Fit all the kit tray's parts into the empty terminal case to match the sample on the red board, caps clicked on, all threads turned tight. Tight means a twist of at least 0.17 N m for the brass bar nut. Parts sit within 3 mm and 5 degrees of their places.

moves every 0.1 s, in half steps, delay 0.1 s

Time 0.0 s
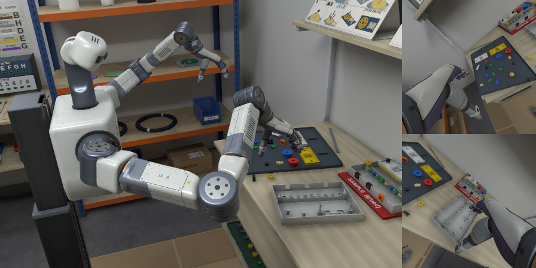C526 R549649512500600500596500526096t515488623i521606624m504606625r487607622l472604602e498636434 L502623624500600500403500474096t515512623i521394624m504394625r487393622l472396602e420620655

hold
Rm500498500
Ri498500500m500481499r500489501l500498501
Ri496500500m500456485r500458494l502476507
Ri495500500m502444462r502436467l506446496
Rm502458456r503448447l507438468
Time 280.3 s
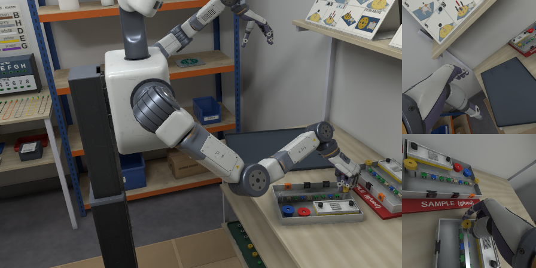C526 R610692518499600501587501451003t504534624i527560626m507545570r490542562l478541556e521655480 L549590631500600500403500477096t515512623i521394624m504394625r487393622l472396602e467587665

Rt512507497i494493497
Rt512509497i495492497
Rt510510497i496491497
Rt508511497
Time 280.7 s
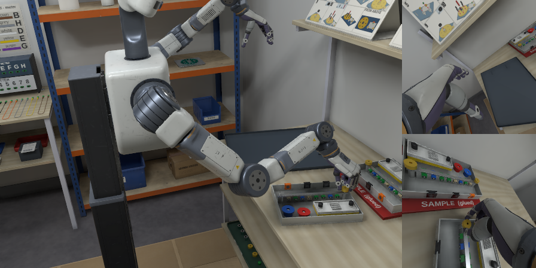C526 R610693518499600501587501451009t511530624i519563626m507545570r490542562l478541556e521655480 L549590631500600500403500477096t515512623i521394624m504394625r487393622l472396602e467587665

Rt504499500i497501500
Rt502496500i498504500
Ri499504500
Rt495497500i505503500
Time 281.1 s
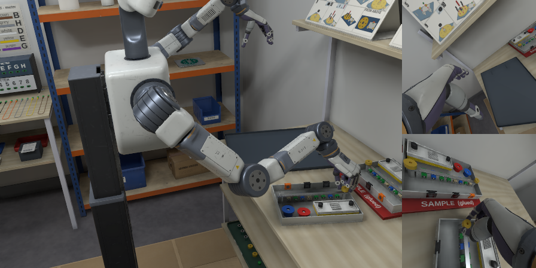C526 R609693518499600501587501451012t517528625i515566626m507545570r490542562l478541556e521655480 L549590631500600500403500477096t515512623i521394624m504394625r487393622l472396602e467587665

Rt488501500i511499500
Rt484505500i515495500
Rt488508500i512492500
Rt495509499i504492499
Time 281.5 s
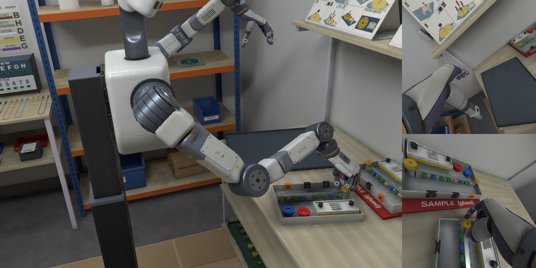C526 R609693518499600501587501451011t504529625i528565626m507545570r490542562l478541556e521655480 L549590631500600500403500477096t515512623i521394624m504394625r487393622l472396602e467587665

Rt503510499i497490498
Rt508511498i494490497
Rt509507499i495492498
Rt509506499i495493498
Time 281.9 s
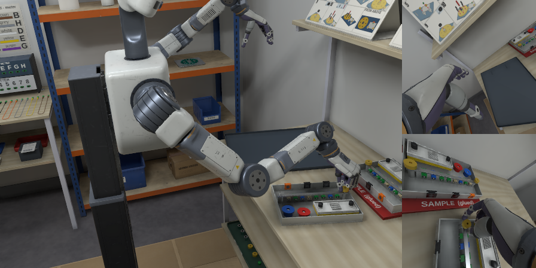C526 R609693518499600501587501451001t502536624i529559625m507545570r490542562l478541556e521655480 L549590631500600500403500477096t515512623i521394624m504394625r487393622l472396602e467587665

Rt509506499i495494498
Rt510506499i494494497
Rt511506498i494494497
R500502500t512507498i494493497
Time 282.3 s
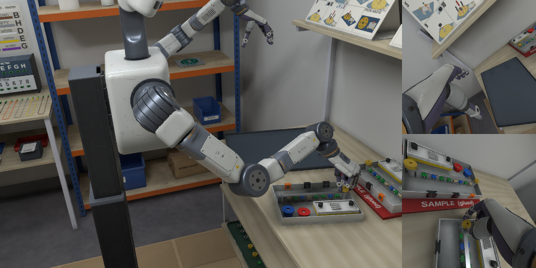C526 R610693518499600501587501451006t506533624i524562626m507545570r490542562l478541556e521655480 L549590631500600500403500477096t515512623i521394624m504394625r487393622l472396602e467587665

Rt512508497i494492497
Rt511509497i495491497
Rt509511497
Rt504500500i497501500
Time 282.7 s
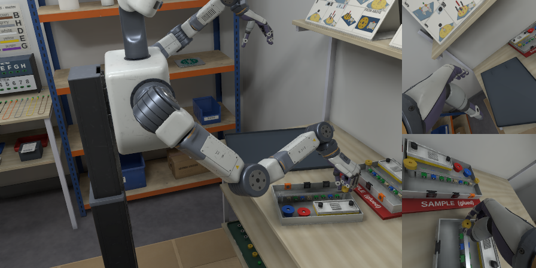C526 R610693518499600501587501451009t514530624i517564626m507545570r490542562l478541556e521655480 L549590631500600500403500477096t515512623i521394624m504394625r487393622l472396602e467587665

Rt502497500i498504500
Rt502496500i499505500
Rt498497500i503503500
Rt491500500i509500500
